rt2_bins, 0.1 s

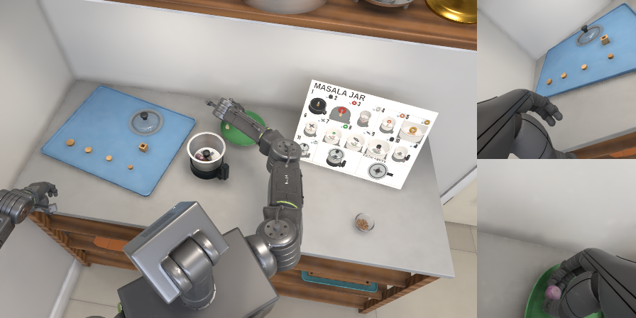R 668 -426 18, 19 7 -98, 34 -94 0, 13, tips 13 27 104, 20 51 105, 6 52 105, -8 34 54, -18 33 48. L 544 253 140, 0 0 -100, -94 33 1, 44, tips 13 -11 105, 20 -68 105, 5 -68 105, -8 -34 55, -18 -33 50. Base. Camera -97 34 1082, 46 -31 -83, -49 -87 5

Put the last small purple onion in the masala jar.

0 128 128 129 128 128 128 255 128 128 128 128 128 128 128 128 128 128 128 128 128 128 128 128 128 128 128 128 128 114 128 128 128 128 128 128 128 128 128 128 128 128 128 128 128 128 128 128
